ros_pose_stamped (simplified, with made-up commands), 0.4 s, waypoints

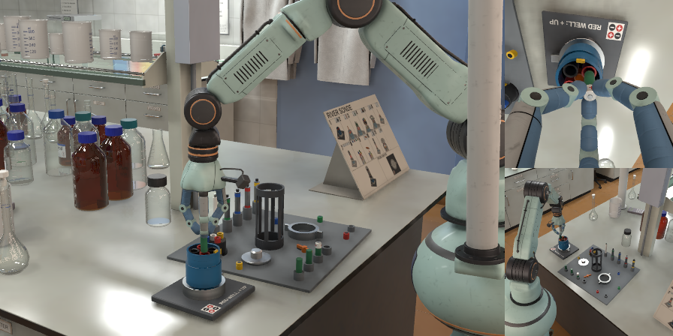R 451 314 964, 1 0 -100, 40 92 0, 9, tips 0 -11 146, 12 6 146, -11 7 146. Base. Camera -303 1311 1446, 52 -81 -27, -84 -54 1
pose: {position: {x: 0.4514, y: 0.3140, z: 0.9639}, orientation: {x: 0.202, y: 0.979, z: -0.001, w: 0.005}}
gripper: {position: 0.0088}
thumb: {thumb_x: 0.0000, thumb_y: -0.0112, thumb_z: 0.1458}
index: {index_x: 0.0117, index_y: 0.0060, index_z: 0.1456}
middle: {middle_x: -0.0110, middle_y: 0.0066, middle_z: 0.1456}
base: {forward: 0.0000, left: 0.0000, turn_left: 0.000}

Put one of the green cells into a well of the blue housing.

pose: {position: {x: 0.4508, y: 0.3135, z: 0.9436}, orientation: {x: 0.202, y: 0.979, z: -0.002, w: 0.008}}
gripper: {position: 0.0000}
thumb: {thumb_x: 0.0000, thumb_y: -0.0010, thumb_z: 0.1405}
index: {index_x: -0.0006, index_y: -0.0011, index_z: 0.1383}
middle: {middle_x: 0.0016, middle_y: 0.0003, middle_z: 0.1386}
base: {forward: 0.0000, left: -0.0002, turn_left: 0.000}
